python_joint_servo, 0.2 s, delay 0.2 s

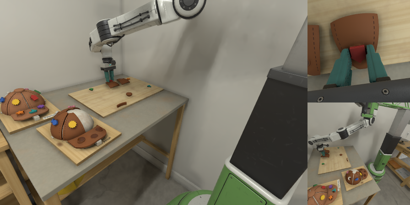R joints -40 70 100 48 -84 -75 -26, 890 96 906, -11 -4 -99, -26 97 -1, 28. Torso joints 579. Base. Camera -128 496 1304, 69 -56 -47, -59 -80 8
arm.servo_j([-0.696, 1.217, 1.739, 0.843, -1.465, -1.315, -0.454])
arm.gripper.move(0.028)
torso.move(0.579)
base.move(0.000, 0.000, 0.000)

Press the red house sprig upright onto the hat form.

arm.servo_j([-0.721, 1.248, 1.722, 0.904, -1.464, -1.356, -0.484])
arm.gripper.move(0.000)
